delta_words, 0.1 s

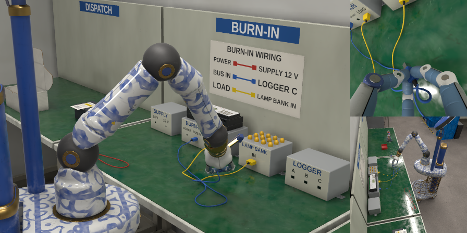R 152 668 1530, 14 71 69, 9 68 -73, 5, tips 0 -6 145, 12 5 145, -11 5 145. Base. Camera 1572, 0 30 95, 100 0 0

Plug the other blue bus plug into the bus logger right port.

R right 60 up 6 near 14 tipnear 6 cw 2 tipright 10 close 5t500508495i477492485m522493486 B500500500
